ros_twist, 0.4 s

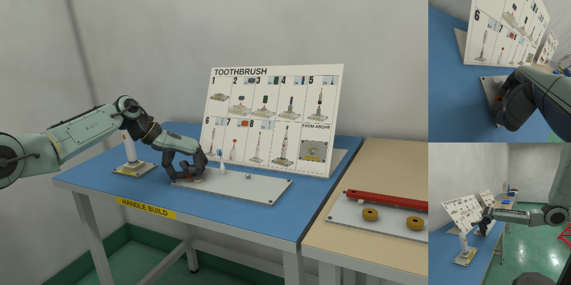R 552 57 6, 4 -2 -100, 83 -55 5, 5, tips 22 38 129, 24 71 131, 8 52 89, -13 48 80. Camera 48 -705 445, 59 73 -35, 74 -66 -13

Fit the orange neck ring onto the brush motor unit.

twist: {linear: {x: -0.002, y: 0.009, z: 0.041}, angular: {x: 0.00, y: 0.00, z: 0.02}}
gripper: {position: 0.000}
thumb: {thumb_x: 0.002, thumb_y: 0.013, thumb_z: -0.005}
index: {index_x: 0.002, index_y: -0.009, index_z: -0.005}
middle: {middle_x: 0.000, middle_y: 0.000, middle_z: -0.018}
ring: {ring_x: 0.000, ring_y: 0.002, ring_z: -0.013}
